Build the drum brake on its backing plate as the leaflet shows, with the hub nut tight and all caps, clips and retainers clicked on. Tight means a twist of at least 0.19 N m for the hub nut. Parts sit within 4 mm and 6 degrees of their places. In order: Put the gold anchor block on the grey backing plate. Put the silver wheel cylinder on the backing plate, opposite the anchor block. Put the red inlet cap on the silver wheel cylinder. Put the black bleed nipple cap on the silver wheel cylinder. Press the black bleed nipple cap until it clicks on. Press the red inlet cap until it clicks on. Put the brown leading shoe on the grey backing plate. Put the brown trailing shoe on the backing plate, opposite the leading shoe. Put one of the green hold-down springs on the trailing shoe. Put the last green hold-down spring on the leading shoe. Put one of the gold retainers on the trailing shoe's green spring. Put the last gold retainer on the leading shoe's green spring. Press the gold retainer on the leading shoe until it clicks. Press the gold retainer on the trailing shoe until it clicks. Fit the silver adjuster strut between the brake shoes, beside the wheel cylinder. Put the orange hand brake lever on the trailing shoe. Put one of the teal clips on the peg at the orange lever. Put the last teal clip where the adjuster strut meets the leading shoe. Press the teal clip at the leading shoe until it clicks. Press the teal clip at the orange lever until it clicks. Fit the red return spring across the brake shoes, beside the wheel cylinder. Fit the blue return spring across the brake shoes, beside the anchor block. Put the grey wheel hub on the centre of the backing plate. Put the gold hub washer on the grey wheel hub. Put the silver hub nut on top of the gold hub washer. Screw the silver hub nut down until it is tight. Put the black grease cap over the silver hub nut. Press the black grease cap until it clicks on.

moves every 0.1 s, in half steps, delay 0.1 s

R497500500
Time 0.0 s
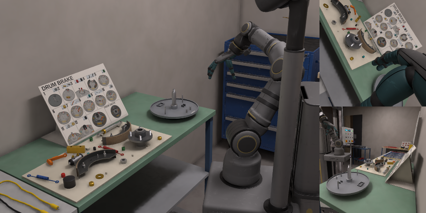C523 R561628635500600500402500522081t513490603i520589604m505590605e602599558

hold
Ri501500500
Rm501500500
Ri502500500m502500500
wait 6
Re485490497
hold
hold
hold
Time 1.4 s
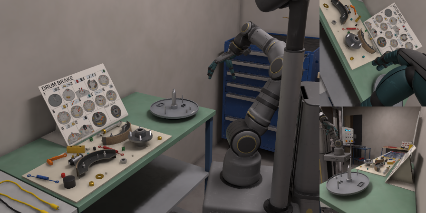C523 R561628635500600500402500522081t513490603i520589604m505590605e601598558

hold
hold
B501500499
B507497490
B519493475
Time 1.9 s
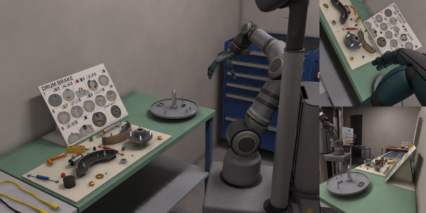C523 R561628635500600500402500522081t513490603i520589604m505590605e600598558

B531488458
B542483444
B549479433
B553478427
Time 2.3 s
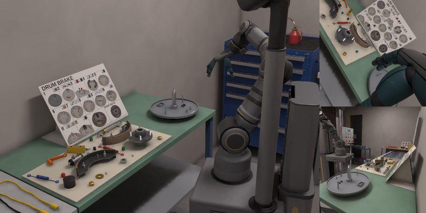C523 R560628644500600500405500532081t513490603i520589604m505590605e591598562

B553478427
B550479431
B543482440
B534486453
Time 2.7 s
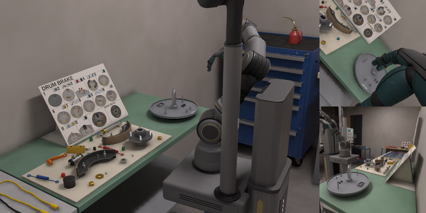C523 R562628660500600500414500550081t513490603i520589604m505590605e577598574

R502498499 B522491470
hold
hold
hold
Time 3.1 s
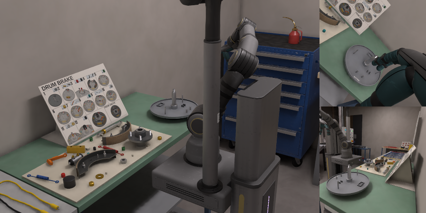C523 R565628668500600500419500558081t513490603i520589604m505590605e571598580

hold
hold
hold
hold
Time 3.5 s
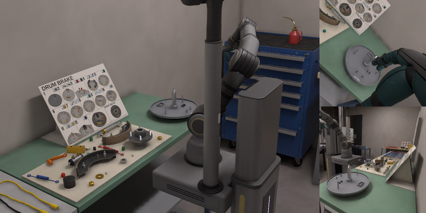C523 R565628667500600500419500558081t513490603i520589604m505590605e571598580

R461508492500506500500t500503501i500494501m500497500
R423518488500514500500t500508501i500489501m500491500
R387530501500522500500t500511501i500486501m500488500
R370538524500528500500t500512500i500488500m500488500
R364542549500528500500t500511500i500489500m500488500
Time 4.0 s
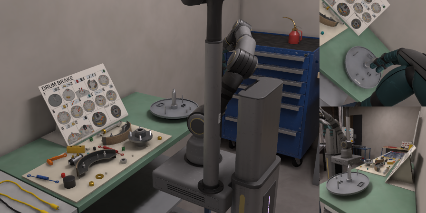C523 R557629666500600501422500562071t513496605i520579606m505582605e568596576

R361542561500528500500t500511500i500489500m500488500
R356540562500526500500t500513500i500489500m500488500
R352538553500524500500t500511500i500495500m500490500
R346536539501522502500t500504500i500496500m500495500
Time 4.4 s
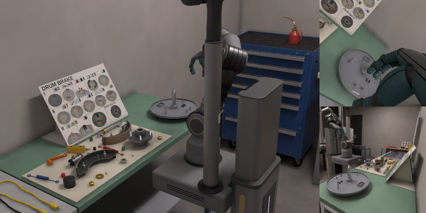C523 R537635673501600500432500573044t513510605i520565606m505568605e559592579

R344534526501520502500t500503500m500497500
R342532510501518502500i500497500
R339530497501516502500t501512497i500493498m500493498
R341530480501516502500t500502500i500499500m500499500
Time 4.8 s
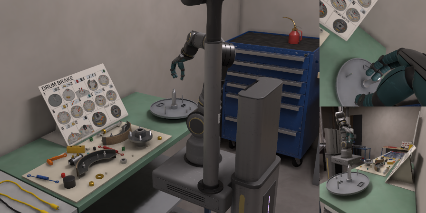C523 R514641678501600500440500580034t513516605i520561606m505562605e550589583

R343530466501516502500i500502500
R348532450501516502500i500504501
R356532436501516502500
R362534422501516502500
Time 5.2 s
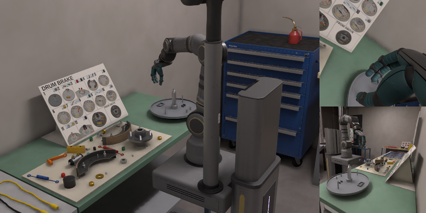C523 R491645675501600500447500585030t513518604i520561605m505561605e543588585

R371534410498518501500
R382538399498520501500
R395542389498522501500
R409548381501524502500
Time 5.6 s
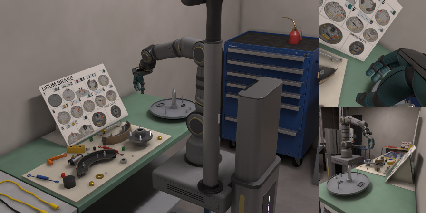C523 R471650662501600500455500589031t513518605i520561606m505561605e539588585

R420554375501526502500
R420562382501528502500
R411566394500530500500
R394566417500530500500
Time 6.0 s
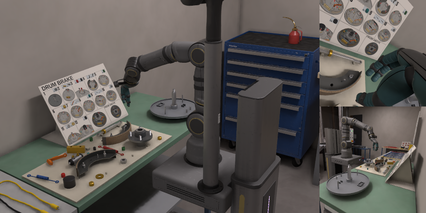C523 R458658644500600500466500594031t513518605i520561606m505561605e535588585

R376564436498528501500
R366564449500526503500
R360564456500526503500
R357566458501526502500
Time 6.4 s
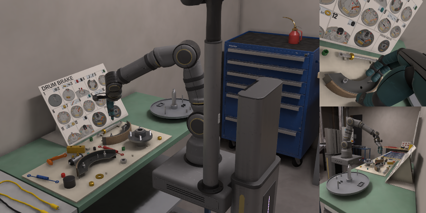C523 R441668633501600500481500598031t513518605i520561606m505561605e519591591

R358566460500526500500
R358568462500524500500
R364568463500524503500
R385570467500520503500
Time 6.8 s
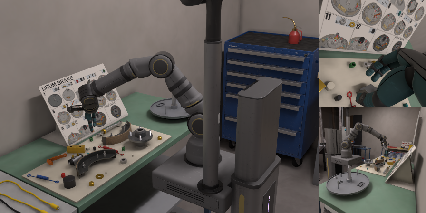C523 R419677626501600500494500600031t513518605i520561606m505561605e497602595

R411568475500516503500
R443550485501510502500
hold
R489512499
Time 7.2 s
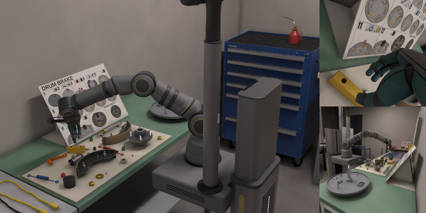C523 R404687622501600500504500600031t513518605i520561606m505561605e481619594

hold
hold
hold
hold
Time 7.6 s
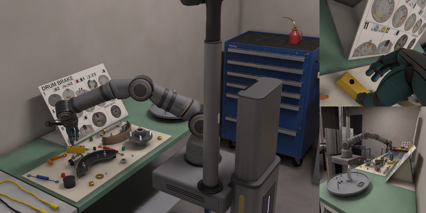C523 R402689621500600500505500600031t513518605i520561606m505561605e480622593

hold
R501496504
hold
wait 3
R505516504
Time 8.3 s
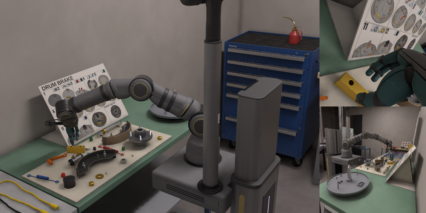C523 R402689622500600500505500600031t513518605i520561606m505561605e480622593

R509534506498498501500
R509548506
R506550505500498500500
R502544503
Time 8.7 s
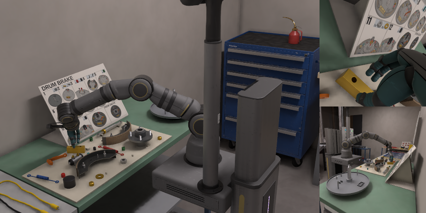C523 R403693622500600500504500600031t513518605i520561606m505561605e480622594

R501536502
R501524502
hold
hold
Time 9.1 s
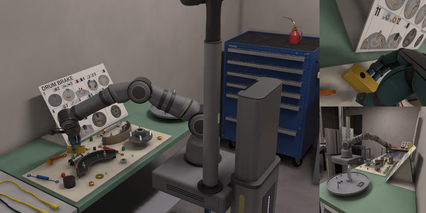C523 R403699622500600500503500600031t513518605i520561606m505561605e478624594

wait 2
Rt500504500i500496500m500497500
Rt500506500i500494500m500495500
Rt500506500m500495500
Rt500505500i500494500m500495500
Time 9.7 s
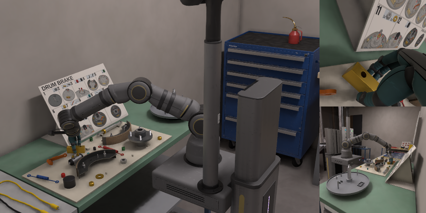C523 R403699622500600500503500600026t513520605i520558606m505559605e478624594

Rt500504500i500494500m500495500
Rt500499500i500494500m500495500
Rt500499500i500494500m500495500
Ri500499500m500495500
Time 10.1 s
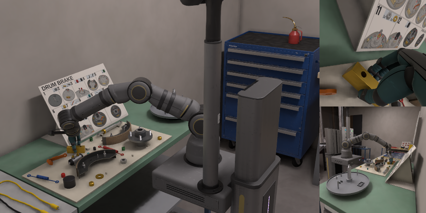C523 R403699622500600500503500600016t513524605i520552606m505553605e478624594

Rt500506499i500497499m500499499
Rt501511497i499496498m500498498
Rt501514496i499494497m500497497
Ri499494498m500496498
Ri499493498m500495498
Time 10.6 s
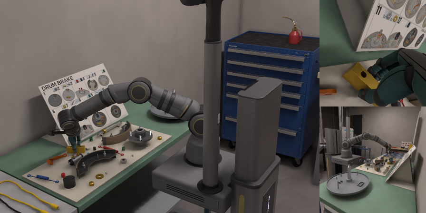C523 R403699622500600500503500600014t513525604i520551606m506551605e478624594

Rt501511497
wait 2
R506472505498498501500
R516446511498496501500
R544426532500490500500
R576424553500484500500
R602434571500478500500
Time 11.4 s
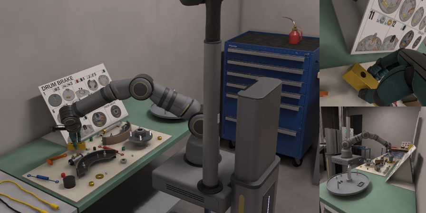C523 R405694623500600500502500600014t513525604i520551606m506551605e481620594

R616444583500474500500
R619456590499472498500
R612466601499470498500
R594474617499470498500
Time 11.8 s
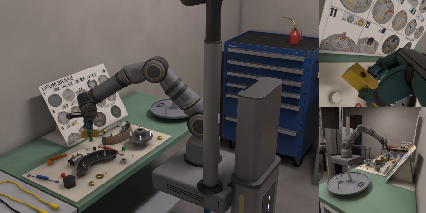C523 R420685634499600500489500599014t513525604i520551606m506551605e496604597

R575480631500468500500
R564484640500470500500
R562486641500472500500
R571488639500474500500
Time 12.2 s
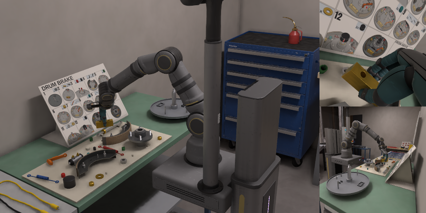C523 R433682652500600500473500596014t513525604i520551606m506551605e506598601

R580488635500474500500
R591488629501476502500
R598488622501476502500
R608488611501476502500
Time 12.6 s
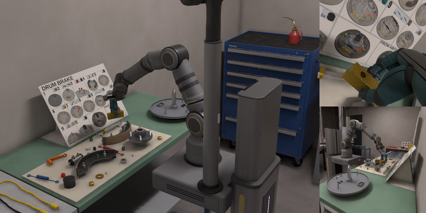C523 R444681673500600499460501592014t513525604i520551606m506551605e512597608

R616488605503476500500
R626488595503478500500
R631488586502478499500
R637488574500478500500e602508538
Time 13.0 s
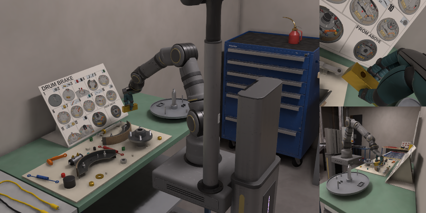C523 R460679689500600500450500586014t513525604i520551606m506552605e522597615

R643488565500476500500
R647488554501476502500
R651488543501476502500
R653490529501474502500
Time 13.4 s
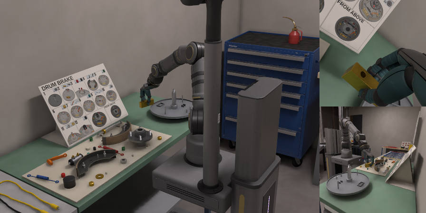C523 R481678699501600500440501580014t513525604i520551606m506552605e537599620

R656494517500472500500t502511497m499495498
R656504507500470500500
R655514505500470500500
R647522521501470502500
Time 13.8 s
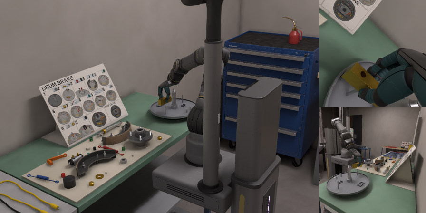C523 R504678703500600500429500571014t513525604i520551606m505551605e554601620

R637526541501470502500
R614536551500474500500
R590542549500478500500
R558536533
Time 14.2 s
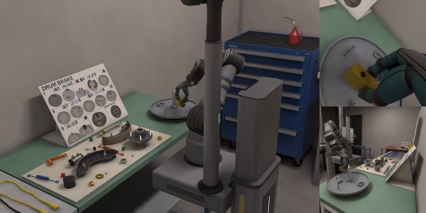C523 R525681707500600500419499559014t513525604i520551606m505551605e568610622

hold
hold
hold
hold
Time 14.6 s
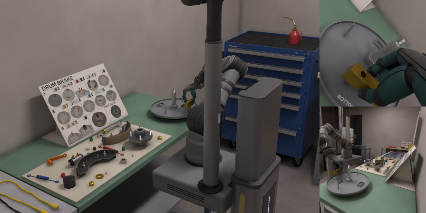C523 R532686711500600500416500554014t513525604i520551606m505551605e571617626

hold
hold
hold
R496498498
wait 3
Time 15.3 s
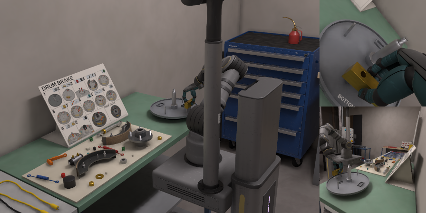C523 R532686711500600500416500554014t513525604i520551606m505551605e571616626

hold
R494504505
R489510508497498500500
R489516508
R492520506
R495524504
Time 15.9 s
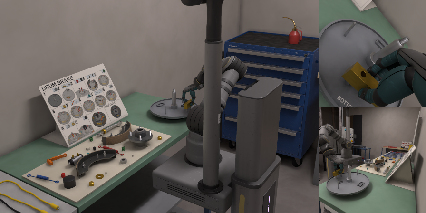C523 R531688712500600499416500554014t513525604i520551606m505551605e571618628

R498528501
R497528500
R497524500e509516506
hold
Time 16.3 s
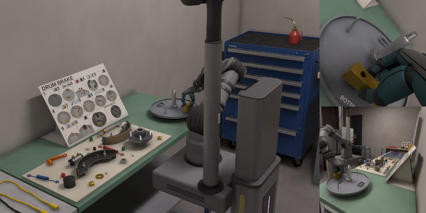C523 R531692712500600499416500554014t513525604i520551606m505551605e571620629

hold
hold
R500498500
R500498500
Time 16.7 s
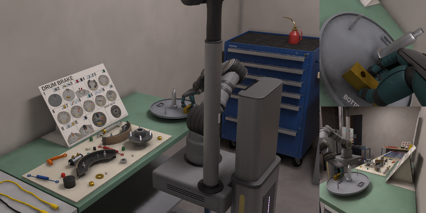C523 R531694712500600499416500554014t513525604i520551606m505551605e572621630

hold
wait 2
R499500498t501506499i499496499m500498499
Rt500499500i500499500m500499500
Ri500501500m500501500
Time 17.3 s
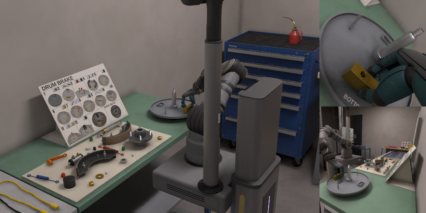C523 R531694712500600499416500554015t513524605i520551606m505552605e572621630

Rt500499500i500502500m500502500
Rt500498500i500503500m500503500
Rt500497500i500503500m500503500
Rt500493500i500509500m500507500
Rt500496500i500507500
Ri500505499
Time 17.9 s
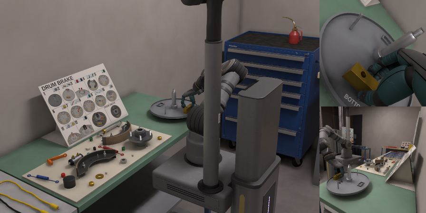C523 R531694712500600499416500554023t513520605i520556606m505556605e572621629

Rm500502500
hold
hold
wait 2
R498470501
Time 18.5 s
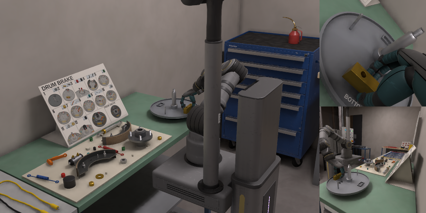C523 R531694712500600499416500554030t513518605i520561605m505560605e572621629

R498442501
R498416501
R498410501
R500430500
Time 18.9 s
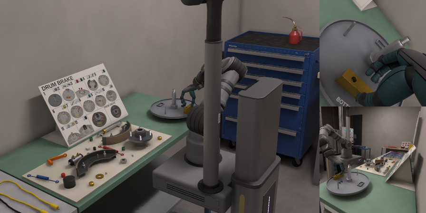C523 R531686712500600499416500554030t513518605i520561605m505560605e571619628

hold
R497482500
hold
hold
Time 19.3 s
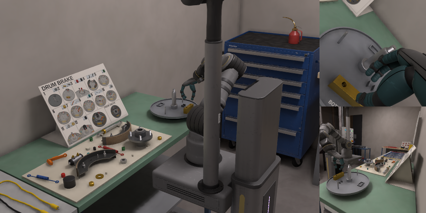C523 R531679712500600499416500554030t513518605i520561605m505560605e570615626

hold
B501499500
B504491500
B509478500
B515463500
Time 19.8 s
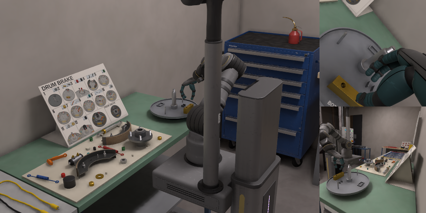C523 R531679713500600499416500554030t513518605i520561605m505560605e570615628

B519453499
B521449499
B519453500
R499498498 B515464500
